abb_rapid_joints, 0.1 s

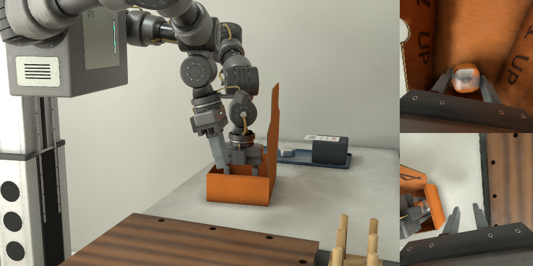R joints 103 25 -118 118 -65 -15 1, 502 -185 146, 26 0 -97, -1 -100 0, 30. L joints 84 -7 -115 69 -65 3 77, 521 -10 24, 0 0 -100, 100 -2 0, 61. Torso joints 775. Base. Camera 679 -1144 410, -23 95 -20, 97 23 0
T_ROB_R: MoveAbsJ [103.0,24.6,-118.4,118.3,-64.7,-14.8,1.4], vmax, fine, tool0;
T_ROB_R: g_MoveTo 30.4;
T_ROB_L: MoveAbsJ [83.9,-6.8,-115.4,69.4,-64.8,2.9,77.1], vmax, fine, tool0;
T_ROB_L: g_MoveTo 60.9;
Set_torso [774.9];
Set_base [0.0,0.0,0.0];

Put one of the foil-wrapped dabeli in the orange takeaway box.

T_ROB_L: MoveAbsJ [84.0,-6.8,-115.4,69.3,-64.9,3.0,77.1], vmax, fine, tool0;
T_ROB_L: g_MoveTo 74.9;
